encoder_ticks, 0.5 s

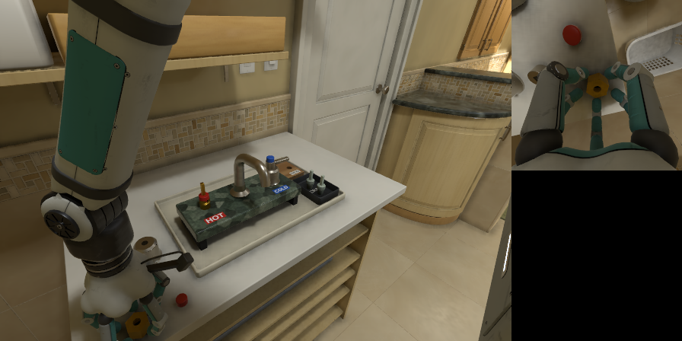R joints -34 62 89 1 29 -63, 525 318 24, -1 0 -100, -11 99 0, 50, tips 0 -33 147, 31 -10 147, 20 27 146, -19 27 147, -31 -10 147. Torso joints 860. Base. Camera 205 346 469, 61 -61 -51, -71 -71 0
1660,2750,3061,2057,2381,1332,50,0,-33,147,31,-10,147,20,27,146,-19,27,147,-31,-10,147,860,0,0,2048

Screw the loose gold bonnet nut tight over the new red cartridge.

1660,2756,3059,2057,2376,1332,32,0,-23,147,22,-7,147,14,20,146,-13,17,147,-21,-7,147,861,0,0,2048
